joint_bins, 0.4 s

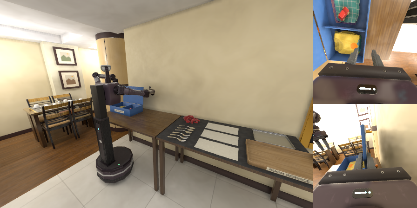R joints 74 40 -77 65 -24 64 68, 636 -69 332, 0 100 0, 99 0 -13, 13. L joints 153 52 -117 138 -81 43 80, 316 191 333, 0 0 -100, -100 0 0, 42. Torso joints 747. Base. Camera -881 -1359 656, 80 54 -26, 55 -83 -3

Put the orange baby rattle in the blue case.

116 156 132 176 147 110 106 29 127 128 128 128 128 127 128 97 129 128 128 128
